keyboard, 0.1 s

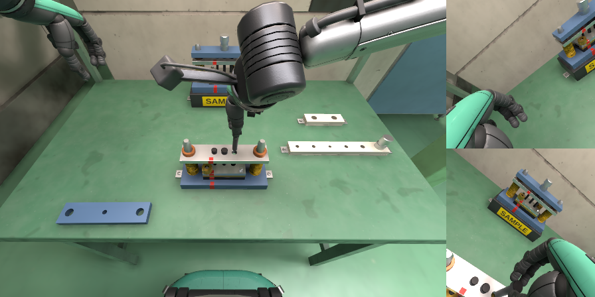R 27 274 271, 0 100 1, 1 -1 100, 10, tips 15 33 124, 23 57 125, 6 59 125, -10 43 56, -22 42 51. L -282 203 384, 0 100 -1, 0 -1 -100, 44, tips 15 -17 124, 24 -76 125, 6 -76 125, -10 -40 66, -21 -39 60. Base. Head 0 44. Camera 465, 0 78 62, 100 0 0

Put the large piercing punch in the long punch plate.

R> x10 L> x1
